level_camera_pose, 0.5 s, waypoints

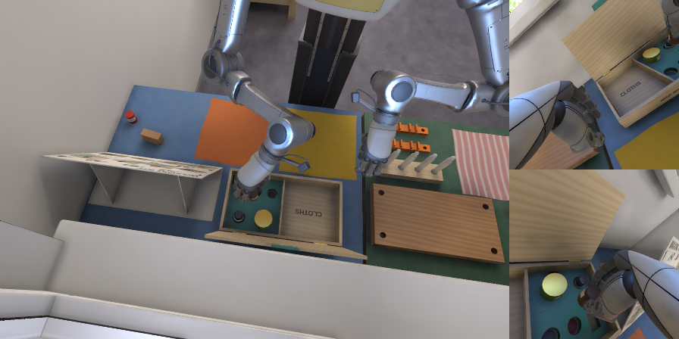R 0 808 297, -1 100 0, -81 -1 -59, 23, tips 16 32 134, 25 72 136, 6 72 135, -11 66 131. L 319 772 378, 0 100 1, 14 -1 99, 26, tips 15 -29 134, 25 -71 135, 6 -72 135, -11 -73 131. Base. Camera 926, 0 91 42, 100 -1 0
R500702324499600500419499441023t500500500i500500500m500500500r500500500 L580693345500600501514499599026t500500500i500500500m500500500r500500500 B500500500

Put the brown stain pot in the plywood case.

R516712332500600500432500427008t503536485i497475490m500488496 Lt500501500
